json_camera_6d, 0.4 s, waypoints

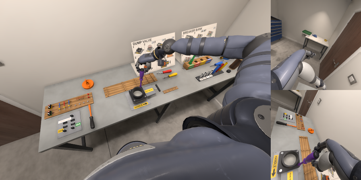R 45 -124 665, -9 55 83, -95 -29 8, 20, tips 13 30 123, 24 65 125, 7 63 125, -11 43 56, -22 42 51. L -506 0 182, -65 -15 74, 63 -65 42, 96, tips 15 12 123, 21 -106 124, 4 -106 125, -13 -107 122, -28 -104 102. Base. Head -22 57. Camera 1617, 0 -54 -84
{"right": {"position": [0.045, -0.124, 0.665], "rotation": [-0.287, 0.786, -0.547, -0.953, -0.289, 0.085], "gripper": 0.020, "thumb": [0.013, 0.030, 0.123], "index": [0.024, 0.065, 0.125], "middle": [0.007, 0.063, 0.125], "ring": [-0.011, 0.043, 0.056], "little": [-0.022, 0.042, 0.051]}, "left": {"position": [-0.506, 0.000, 0.182], "rotation": [-0.419, -0.741, -0.524, 0.630, -0.653, 0.420], "gripper": 0.096, "thumb": [0.015, 0.012, 0.123], "index": [0.021, -0.106, 0.124], "middle": [0.004, -0.106, 0.125], "ring": [-0.013, -0.107, 0.122], "little": [-0.028, -0.104, 0.102]}, "base": [0.000, 0.000, 0.000], "head": [-0.390, 1.000]}

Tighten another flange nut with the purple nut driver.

{"right": {"position": [0.046, -0.117, 0.670], "rotation": [-0.647, 0.618, -0.446, -0.758, -0.586, 0.287], "gripper": 0.005, "thumb": [0.018, 0.055, 0.115], "index": [0.021, 0.048, 0.120], "middle": [0.006, 0.054, 0.122], "ring": [-0.010, 0.042, 0.058], "little": [-0.022, 0.042, 0.051]}, "left": {"position": [-0.507, -0.002, 0.184], "rotation": [-0.420, -0.742, -0.523, 0.630, -0.653, 0.421], "gripper": 0.096, "thumb": [0.015, 0.012, 0.123], "index": [0.021, -0.106, 0.124], "middle": [0.004, -0.106, 0.125], "ring": [-0.013, -0.107, 0.122], "little": [-0.028, -0.104, 0.102]}, "base": [0.000, 0.000, -0.001], "head": [-0.388, 0.998]}
